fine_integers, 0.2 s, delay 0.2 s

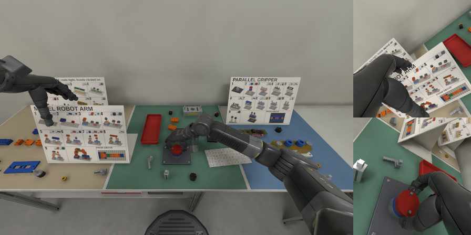R 411 0 909, 0 0 -100, 26 96 0, 58, tips 16 10 125, 24 84 126, 7 82 125, -10 42 56, -22 41 52. L 371 361 1210, 0 0 -100, -100 0 0, 96, tips 15 12 123, 21 -106 124, 4 -106 125, -13 -107 122, -28 -104 102. Base. Head 0 45. Camera 73 2 1469, 71 0 -71, 0 -100 0
41112,10,90875,-4177,-31132,64,5785,1564,1016,12460,2437,8384,12567,654,8218,12544,-1037,4209,5646,-2176,4149,5153,37095,36079,120972,22219,-22205,15,9600,1508,1200,12309,2107,-10566,12423,400,-10620,12530,-1252,-10689,12154,-2813,-10438,10221,0,0,0,9,7844

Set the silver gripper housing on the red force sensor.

41169,44,91395,-4308,-31098,-58,6437,1464,716,12460,2338,8648,12567,652,8656,12542,-1037,4009,6346,-2162,4054,5690,37111,36074,120971,22216,-22202,29,9600,1508,1200,12309,2107,-10566,12423,400,-10620,12530,-1252,-10689,12155,-2813,-10438,10221,-1,-4,0,-4,7844
